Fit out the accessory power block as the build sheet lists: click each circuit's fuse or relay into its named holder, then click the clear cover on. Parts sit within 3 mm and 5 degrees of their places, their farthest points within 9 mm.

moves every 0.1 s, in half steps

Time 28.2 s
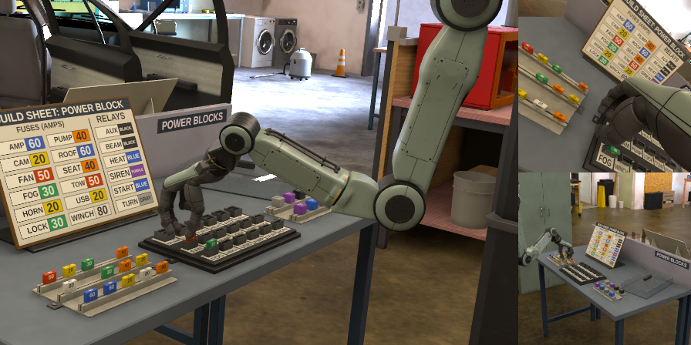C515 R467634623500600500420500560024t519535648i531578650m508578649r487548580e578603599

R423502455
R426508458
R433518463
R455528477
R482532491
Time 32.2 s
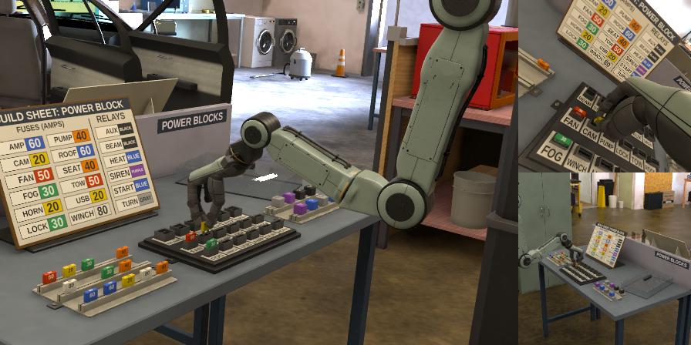C515 R480638653500600500420500560002t519543648i531564650m507565650r487552568e582604603

R498524499500502500500
R500530500
R502534501
R503536499
R500528500
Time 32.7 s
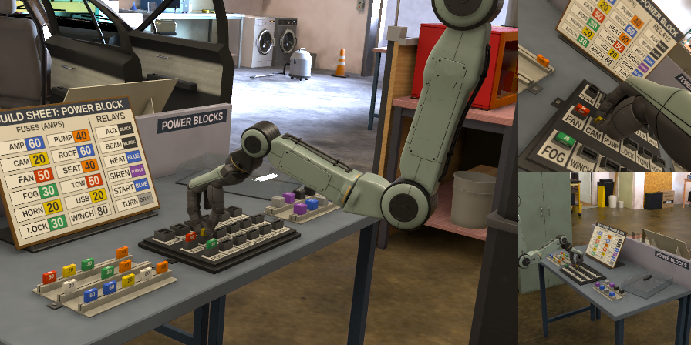C515 R480642653499600501421499561002t519543648i531564650m507565649r487552568e583604603

R500514500
R500500500
R500498500
R500498500
hold
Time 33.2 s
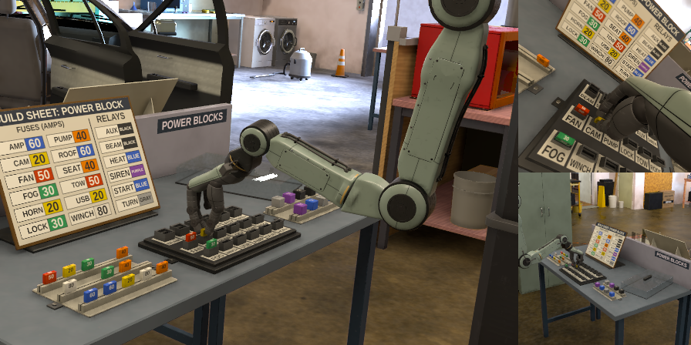C515 R480642653500600500421500561002t519543648i531564650m507565649r487552568e583604603

hold
hold
Rt503524491i497487495m500489494
Rt501508497i499496498m500496498
Rt500499500i500501500m499500500
Rm499501500
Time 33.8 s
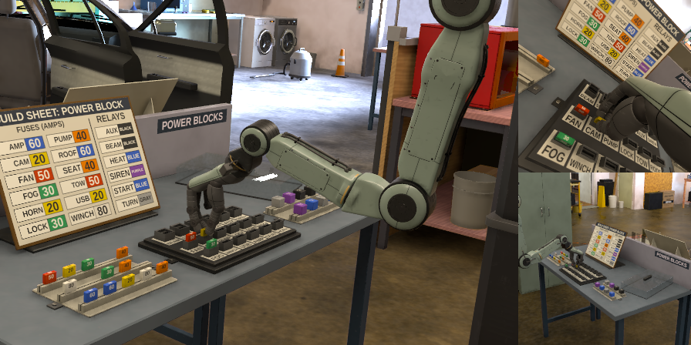C515 R480642653500600500421500561004t519542648i531565650m508566650r487552568e583604603

Ri500501500
Rt500500499i500501500m500501500
Rt500498500i500503500m500503500
Rt500494500i500508500m500507500r500498503
Rt500492500i500511500m501510500r500497507
Rt501495500r500497508
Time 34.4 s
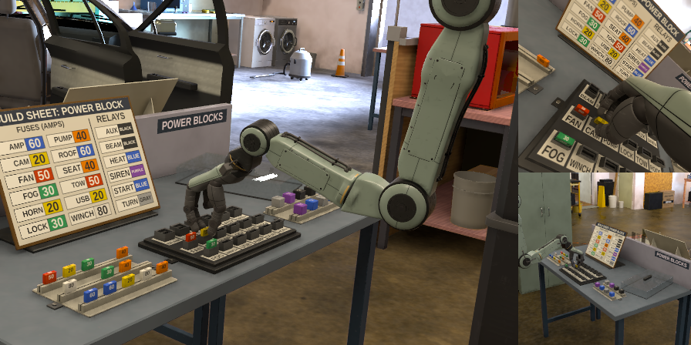C515 R480641653500600500420500561022t519534648i531576650m508575650r487549573e583604603

Rt501499500i500504500r500499507
Rr500500505
R500496500r500500503
R498474495
R493454485
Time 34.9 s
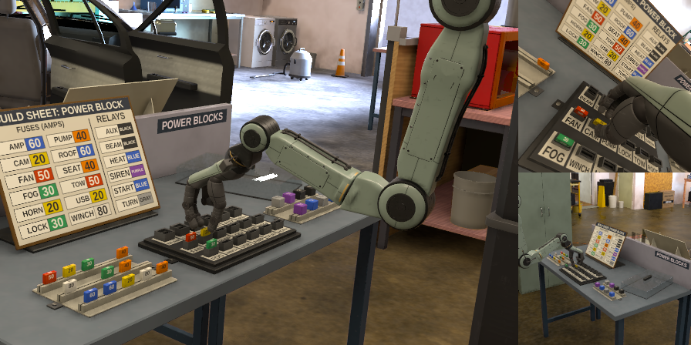C515 R480639653500600500420500561025t520534648i531578650m508578650r487549579e583604603

R479460452r500500501
R463480420500498500500
R457494403
R455502401
R455502402498498499500
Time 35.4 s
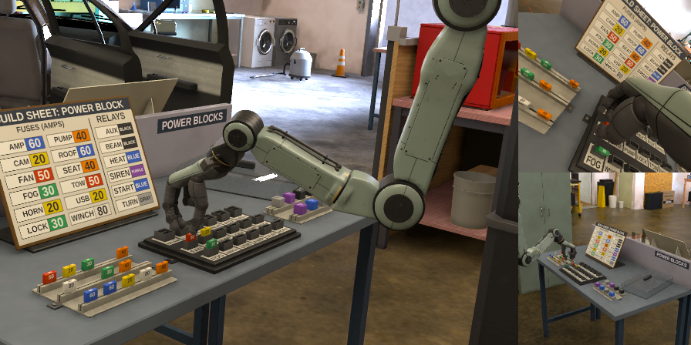C515 R470634629500600501420500560025t520534648i531578650m508578650r487549580e578603600

R457502403
R457502403
R455502402
R457506403500498500500
R460512411
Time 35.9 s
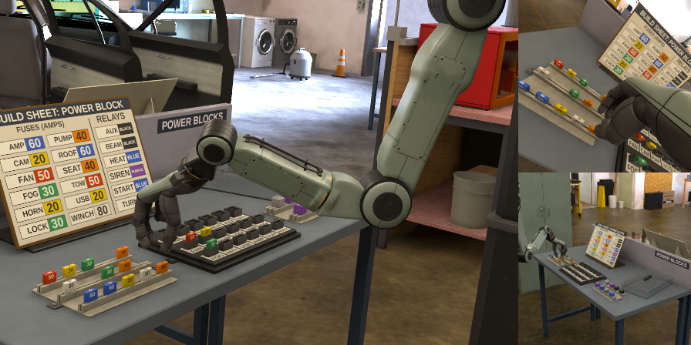C515 R458635602500600501419500559025t520534648i531578650m508578650r487549580e568601595

R473526441497498501500
R488536474
R498524493
hold
R500500500
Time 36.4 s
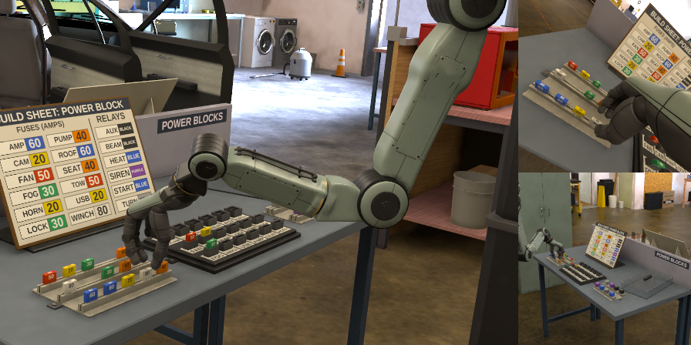C515 R455640596500600500419500559025t520534648i531578650m508578650r487549580e566600593

hold
R500502500t500501500i500497500m500498500
R499514497500502500500t500504500i500494500m500495500
R498526495500504500500i500494500m500495500
R498522495t500504501i500493500m500495500
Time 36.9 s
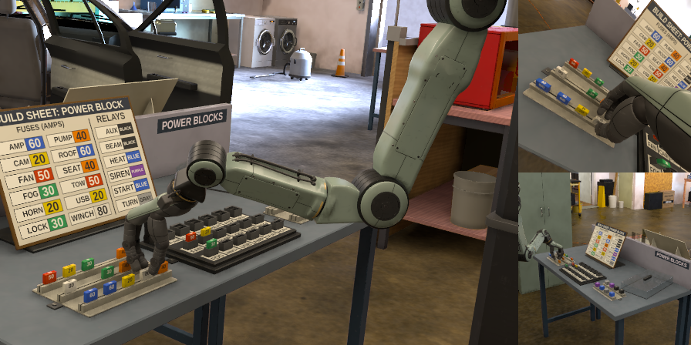C515 R455644595500600500420500560017t520537648i531573650m508574650r487549580e566600593

R499512497t500503501i500494500m500495500
R500506500t500504500i500493500m500495500
Rt499506500i500493500m500495500
Rt499506500i500496500m500495500
Rt500501500i499499499m500494500
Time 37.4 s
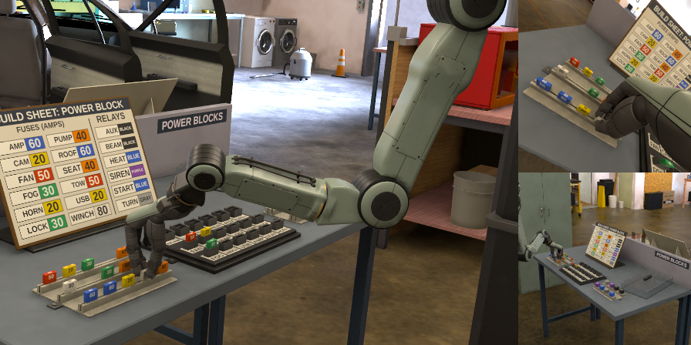C515 R455645595500600500420500560006t520541650i532565651m508567651r487549580e566600593

Rt501513495i498491496m500495497r500500498
R500498500t502526490i496485494m499490494r500500496
R500476500t504535484i496481492m498486491
R504450501t504533486i495481492r500500496
R513434516r500500497
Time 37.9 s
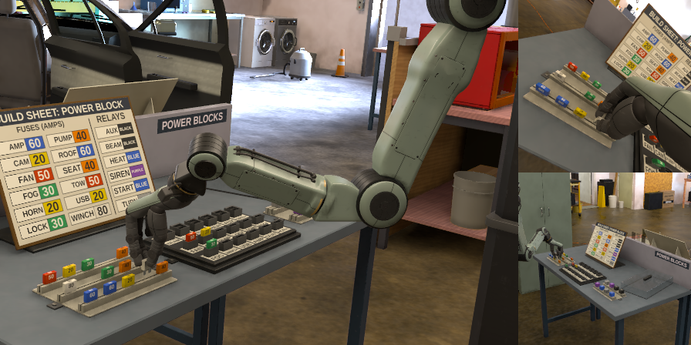C515 R455638596500600500420500560003t519544649i531564651m506566650r487549575e566600593

R526434533r500500497
R544458554i497480492r500501497
R557486572
R565500579r500501497
R565502579
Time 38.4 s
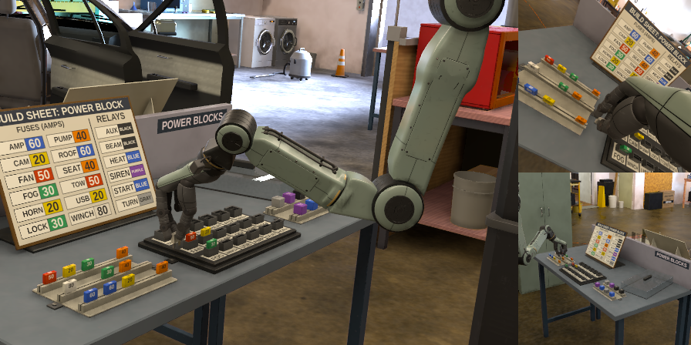C515 R467630611499600499420500560001t518544648i534563651m506566650r487550571e575603597

R563502578501498498500i492483492r500501497
R563500578i493485493m501484491
R563500578t502523489m501483491r500501498
R563502578t503525489m501484492
R560504575
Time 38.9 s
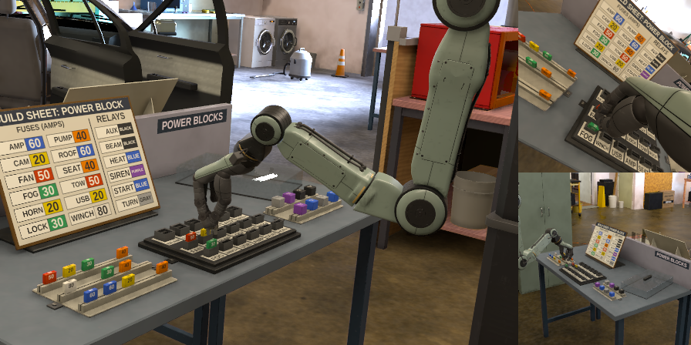C515 R485631633500600499419500559000t521551647i532558649m506566650r487551567e589605599

R556508569502500501500
R536522547
R515532523t500525488i494487494m499483491
R504524508
hold
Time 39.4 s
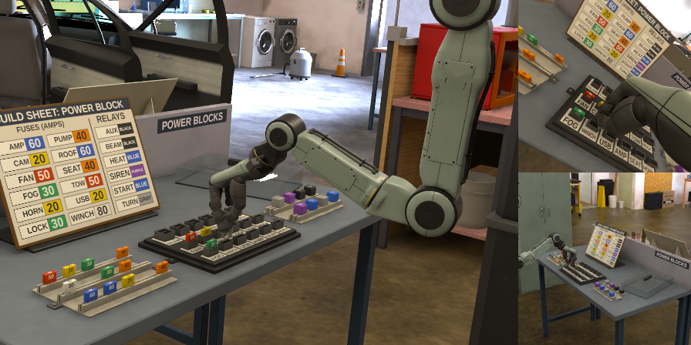C515 R493636644500600500419500559000t521551647i531559649m508567651r487551567e595605597

Rt502525488i496485494
hold
R500500500500498500500
R501500498502492501500i493488494
R501500498503484503500t501527488i492487494m499482491
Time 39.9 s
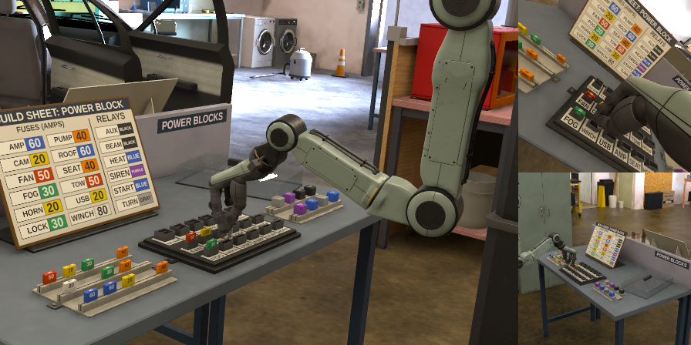C515 R493636644500600500418499557000t522551647i534557649m508567651r487551567e596605597

R503500499504476506500
R505500498506470507500
R503500497506470507500
R503502499506470507500
R503502499506470507500
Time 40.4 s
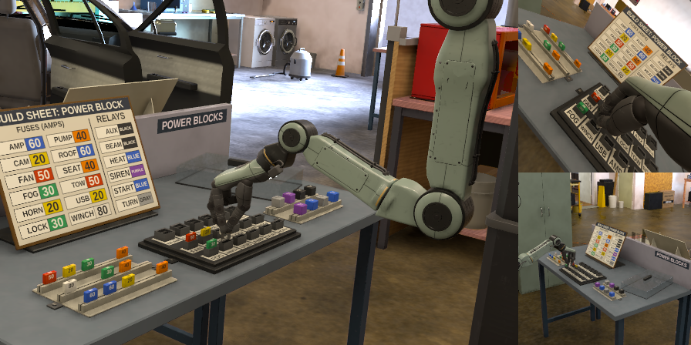C515 R494636644492600505405491530000t524551647i533559650m512568652r487551567e600605595

R503502497506470507500
R505500498506470507500
R504500499504470506500
R503502499504468506500
R503502499506468507500
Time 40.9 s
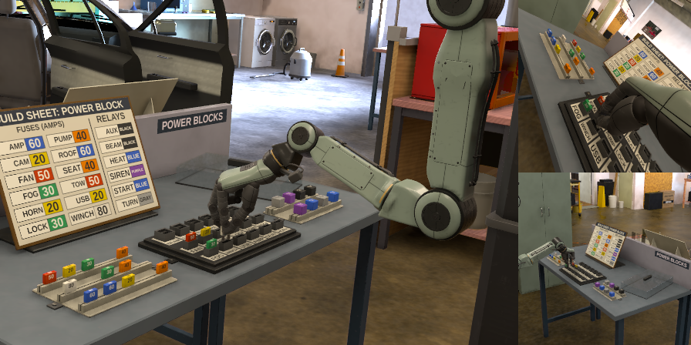C515 R494636643484598507401484500000t524552647i533559650m512568652r487551567e600605594

R503500499506470507500
R504500499504472506500
R504502499504476506500
R501502498503482503500t500526487m495480489
hold
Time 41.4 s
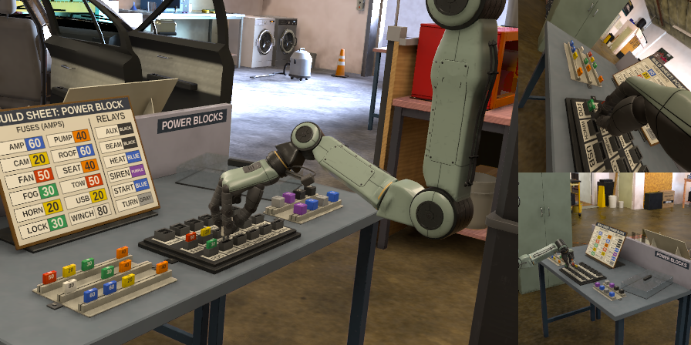C515 R495637643478597508405480478000t523552647i533559650m510568652r487551567e598605595

R500500500500498500500
Ri494484493
hold
hold
R504506501498492499500
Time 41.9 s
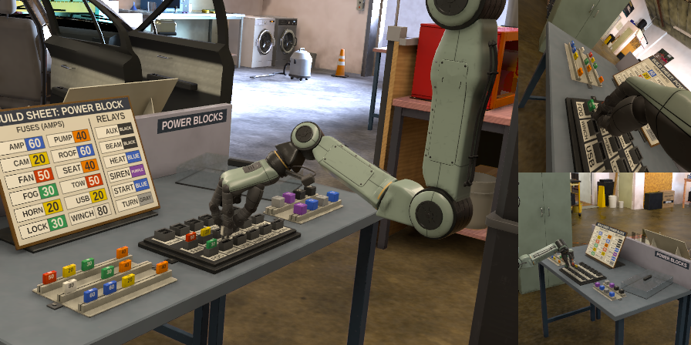C515 R495637643478597507405480476000t522552647i535558649m505566651r487551567e598605595

R506510502496486501500
R503512503497490501500
R499516502500496500500
R500516500
R501518498t500526488m501481490
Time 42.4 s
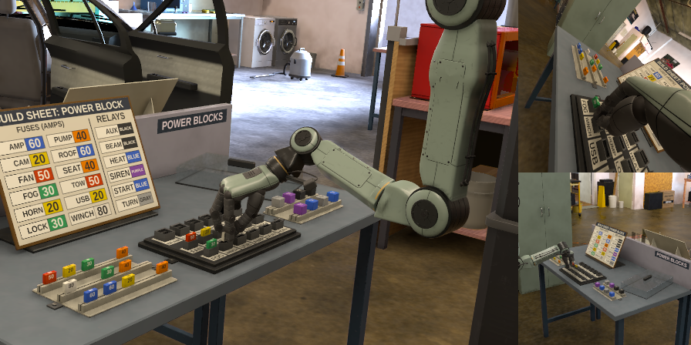C515 R495640643477597504407479470000t522552647i534558649m505566651r487551567e597605596

R501522498
R501524498
R503532497t497526487m496482490
R502532494t499527487
R499518496
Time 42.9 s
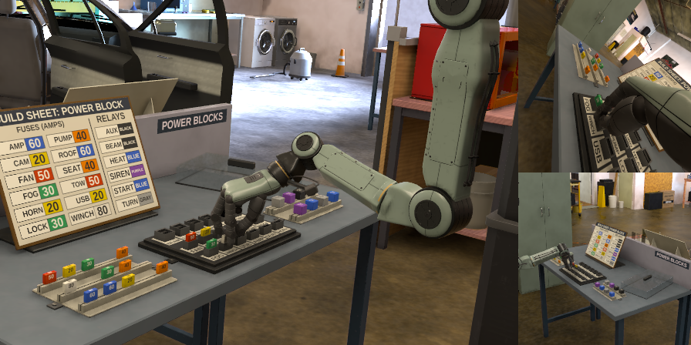C515 R496643643476597505407479470000t520554646i534557649m501565650r487551567e597605595

R496502501
R495498502
hold
Rm505484492
hold
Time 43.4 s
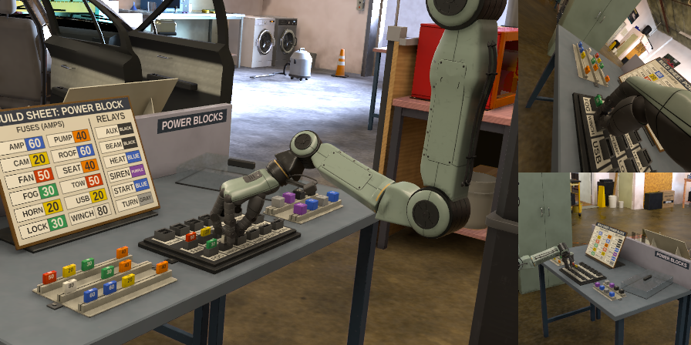C515 R496642643477597504407480470000t521554646i534557649m502565650r487551567e597605596

Rt498500499m504493496
Rt497487500m497506499
Rt496486501i492488494r500501500
Rt496485502m496506499
Rt500492502m498506499
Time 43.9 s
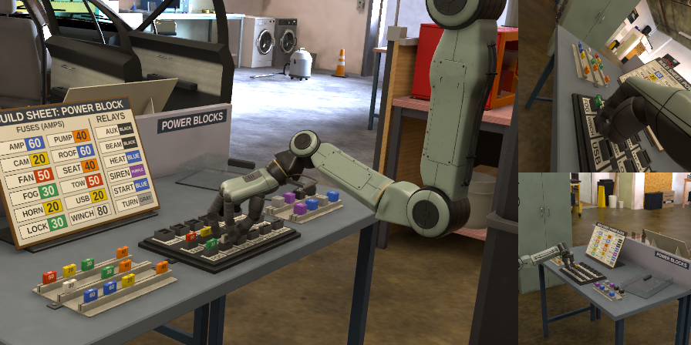C515 R495642643477597504407480471000t515541646i527550646m500571649r487552567e597605596

Rm502507500
Rt502500501m501509501
Rm502510501
Rm503507501
Rm503504500
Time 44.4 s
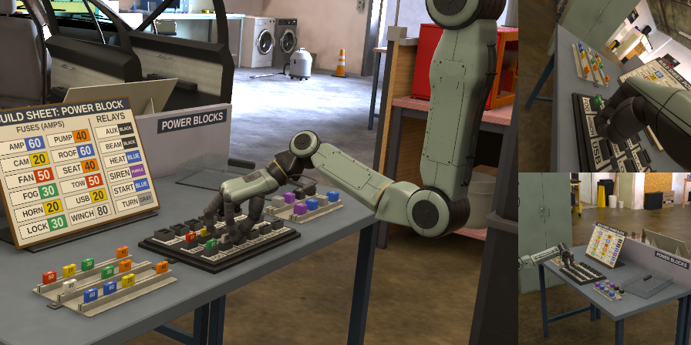C515 R495642643477597505407480471011t515536648i526547644m503585650r487552567e597605596

Rt502501500m503501500
hold
hold
R503490497
R505480498
R503472499
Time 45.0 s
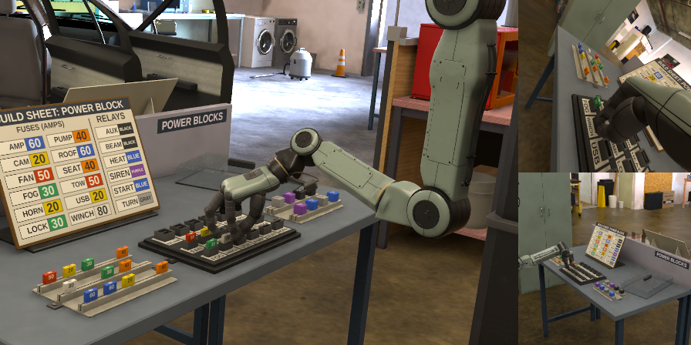C515 R496641643477597504407480471011t515536648i526547644m505585650r487552567e597605596

R500470500
R500480500
hold
hold
R497498501497512497500t505501500i503510503m503490500r500497509
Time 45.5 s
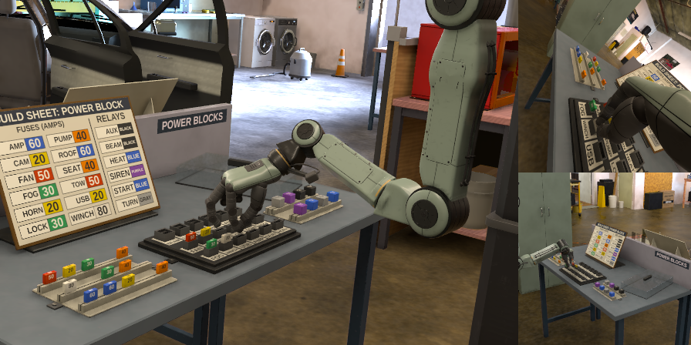C515 R496636643477597505407480471011t515536648i526547644m505585650r487552567e597605596

R496498501496524494500t505499500i504529506m503493500
R496498501496528494500
R496500501496532494500i502517502r500499505
R496500501496534494500i501507500
R496500501496532494500
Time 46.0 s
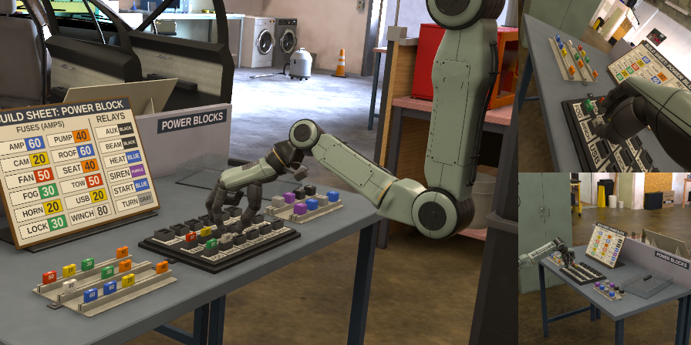C515 R495636643485599505401485498023t520535648i530575650m508578650r487548579e599605594

R495498502496532494500r500500501
R495498502496532494500
R495500502494532493500
R495500502494534493500
R495498502496534492500
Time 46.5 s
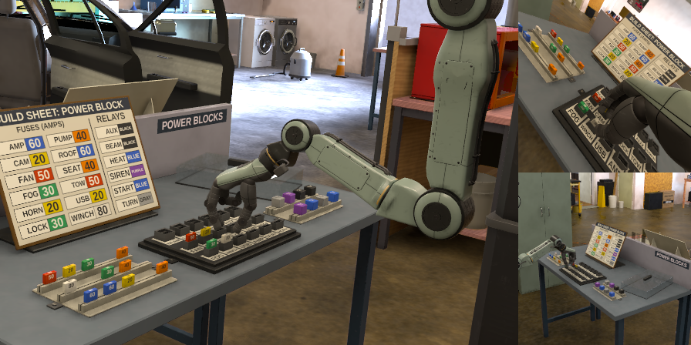C515 R494636643491600504404491527024t520535648i531577650m508578650r487548580e600605595

R495500502496532492500
R496502501494530493500
R497506501494530493500
R497506501498524495500
R500506500499516497500
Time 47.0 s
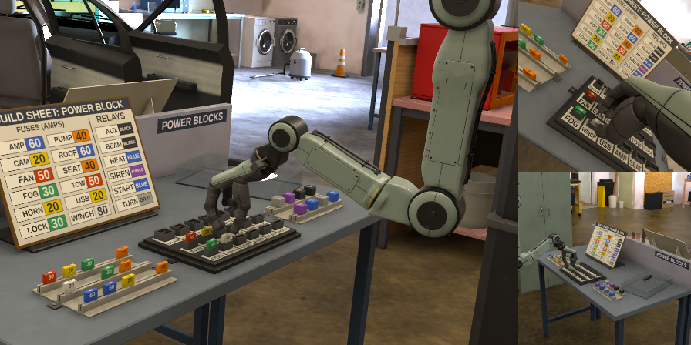C515 R493637644499600500417499556024t520535648i531577650m508578650r487548580e596605597

R500504500499508497500
hold
hold
hold
R502512501t500503500i500497500m500496500
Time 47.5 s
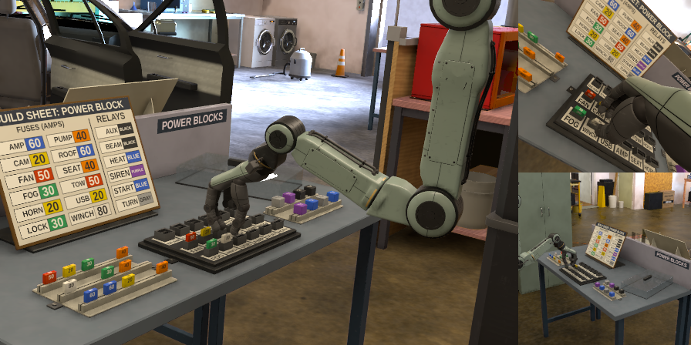C515 R493637644500600500419500559024t520535648i531577650m508578650r487548580e596605597

R502522501t500504500i500496500m500495500
R502520501t500504500i500496500m500495500
R500512500t500504500i500495500m500495500
R500506500t500503500i500496500m500495500
Rt500503500i500495500m500495500
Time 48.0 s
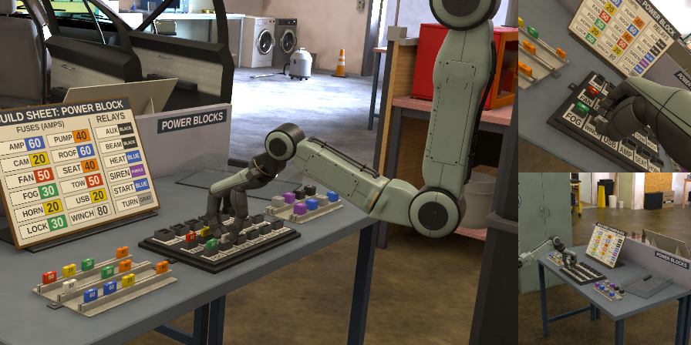C515 R493641644500600500419500559011t520540648i531571650m508570650r487548580e597605596

Rt500504500i500495500m500495500
Ri500495500m500500499
Rt499501500i500500499m500501499
Rt501510497i499494498m500493497r500500499
R501504498t502522491i497488495m499487495r500500496
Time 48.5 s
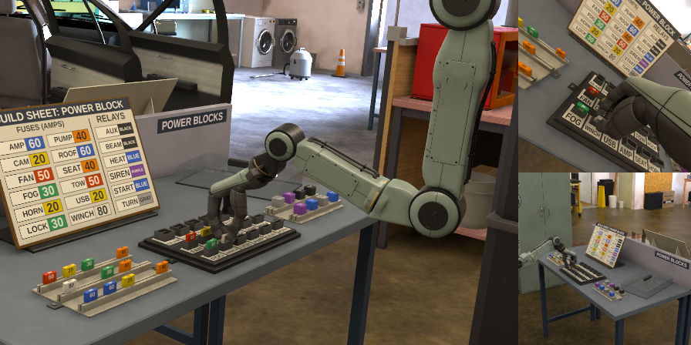C515 R493641644500600500419500559006t520544648i531568650m508568650r487548579e597605596

R501508498t503530486i497483493m499483492
R501516498r500500496
R503526499r500500497
R503530497t503529488i496485494m497485493r500500497
R503530497r500501497
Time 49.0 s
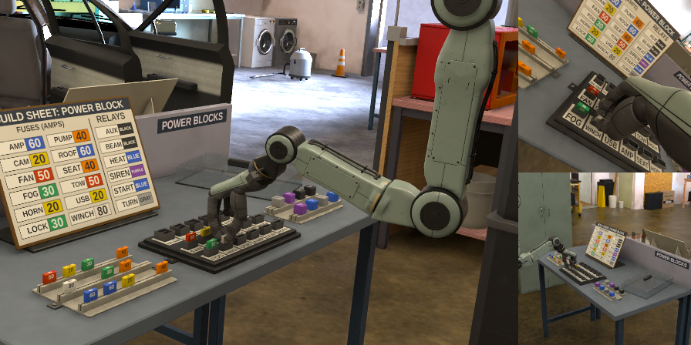C515 R493642644499600501419499559002t520545647i532566649m510566648r487548573e597605596

R503514499
R504498499r500501497
R503496499
Rr500501497
hold
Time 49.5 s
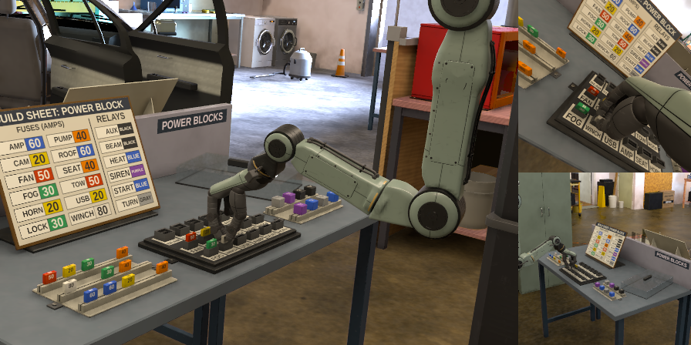C515 R493642644500600500419500559003t520545648i531567650m509567649r487550569e597605596

hold
Rt502522491i497488495m498488494r500501499
R503498499t501508498i499496499m499496499r500501500
Rt500499500i500501500m501500500r500500501
Rm501501500r500499501
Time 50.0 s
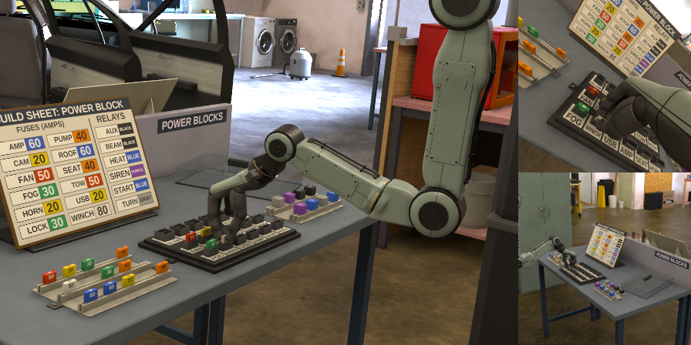C515 R493642644500600500419500559005t520544648i531568650m509568650r487551568e597605596

Ri500500499
Rt500500499i500500499m499500499
Rt500497500i500502500m499502500
Rt500492500i500507500m499508499r500499503
Rt500491501i499510500m499510500r500499506
Rt499495501i499506500m499507500r500499507
